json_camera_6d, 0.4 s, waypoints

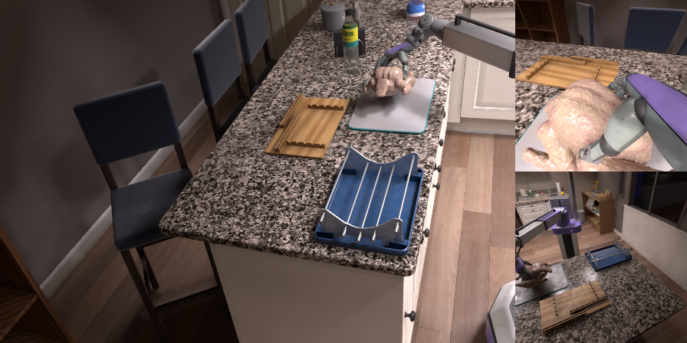R 517 -375 1936, -14 99 9, -87 -16 46, 93, tips 13 -3 123, 20 110 114, 2 105 123, -13 103 120, -28 101 98. Base. Camera 1072, -16 -79 -59
{"arm": {"position": [0.517, -0.375, 1.936], "rotation": [-0.466, 0.016, -0.884, -0.874, -0.163, 0.458], "gripper": 0.093, "thumb": [0.013, -0.003, 0.123], "index": [0.020, 0.110, 0.114], "middle": [0.002, 0.105, 0.123], "ring": [-0.013, 0.103, 0.120], "little": [-0.028, 0.101, 0.098]}, "base": [0.000, 0.000, 0.000]}

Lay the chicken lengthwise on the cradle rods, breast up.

{"arm": {"position": [0.497, -0.395, 1.872], "rotation": [-0.457, 0.006, -0.889, -0.878, -0.165, 0.450], "gripper": 0.080, "thumb": [0.016, 0.038, 0.119], "index": [0.020, 0.093, 0.118], "middle": [0.004, 0.089, 0.124], "ring": [-0.013, 0.101, 0.121], "little": [-0.028, 0.102, 0.099]}, "base": [0.000, 0.000, 0.000]}
